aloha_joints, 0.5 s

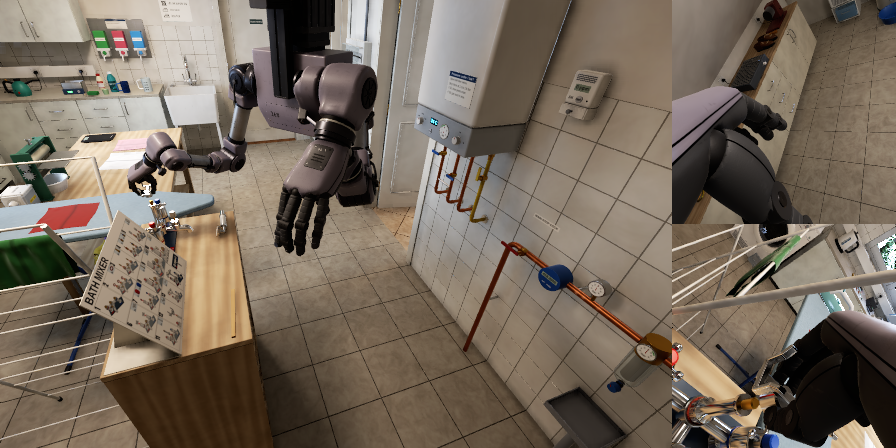R joints -1 20 118 -17 -99 32, 396 -454 236, -21 -24 -95, 76 -65 0, 18, tips 15 29 124, 22 62 125, 5 63 125, -12 42 56, -28 39 51. L joints 57 26 95 27 -115 3, 592 425 530, 0 0 -100, -100 0 0, 96, tips 15 12 123, 26 -105 124, 5 -106 125, -16 -106 122, -40 -102 103. Torso joints 765. Base. Camera 947 684 831, -72 -41 -57, -51 86 3
[0.994, 0.461, 1.661, 0.478, -1.999, 0.044, 1.00, 0.015, 0.012, 0.123, 0.026, -0.105, 0.124, 0.005, -0.106, 0.125, -0.016, -0.106, 0.122, -0.040, -0.102, 0.103, -0.010, 0.348, 2.057, -0.294, -1.731, 0.562, 0.19, 0.015, 0.029, 0.124, 0.022, 0.062, 0.125, 0.005, 0.063, 0.125, -0.012, 0.042, 0.056, -0.028, 0.039, 0.051, 0.765, 0.000, 0.000, 0.000]

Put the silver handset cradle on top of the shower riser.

[0.994, 0.462, 1.661, 0.478, -1.999, 0.044, 1.00, 0.015, 0.012, 0.123, 0.026, -0.105, 0.124, 0.005, -0.106, 0.125, -0.016, -0.106, 0.122, -0.040, -0.102, 0.103, -0.024, 0.350, 2.037, -0.290, -1.713, 0.627, 0.04, 0.017, 0.049, 0.118, 0.021, 0.050, 0.122, 0.005, 0.053, 0.121, -0.012, 0.042, 0.056, -0.027, 0.039, 0.052, 0.765, 0.000, 0.000, 0.000]
